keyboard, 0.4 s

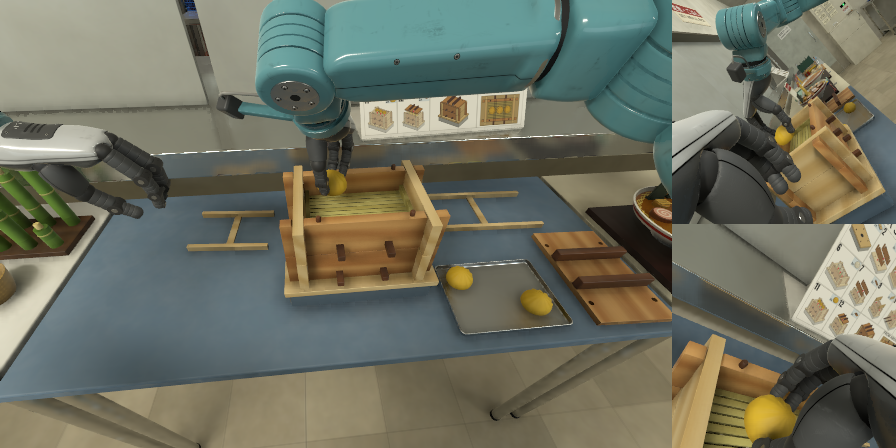R -7 266 375, 1 100 1, 37 -1 93, 35, tips 16 22 124, 24 72 125, 6 72 125. L -250 242 285, 39 91 11, -88 40 -26, 23, tips 15 -28 125, 24 -66 125, 6 -66 125. Base. Head -5 45. Camera 497, 0 70 71, 100 0 0

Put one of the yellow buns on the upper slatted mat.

R> a7 f9 s2 x15
